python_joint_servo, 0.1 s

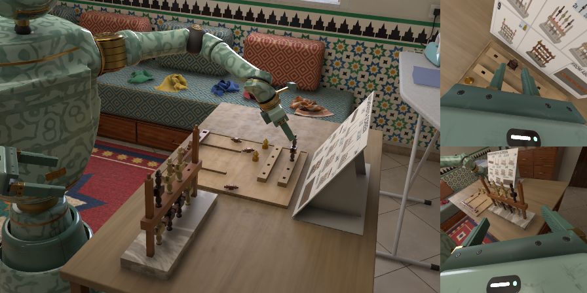R joints 88 76 -82 131 -69 27 -42, 461 -158 264, 36 88 -33, 93 -38 0, 110. L joints 108 88 -112 94 -141 69 49, 489 624 124, 37 43 -82, 76 -65 0, 34. Torso joints 280. Base. Camera 1219 -505 752, -60 66 -46, 72 69 6
right.servo_j([1.542, 1.321, -1.428, 2.279, -1.198, 0.467, -0.734])
right.gripper.move(0.110)
left.servo_j([1.890, 1.540, -1.955, 1.638, -2.468, 1.203, 0.857])
left.gripper.move(0.034)
torso.move(0.280)
base.move(0.000, 0.000, 0.000)

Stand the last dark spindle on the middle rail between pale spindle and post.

right.servo_j([1.543, 1.322, -1.429, 2.279, -1.200, 0.467, -0.733])
left.servo_j([1.841, 1.496, -1.969, 1.562, -2.433, 1.116, 0.891])
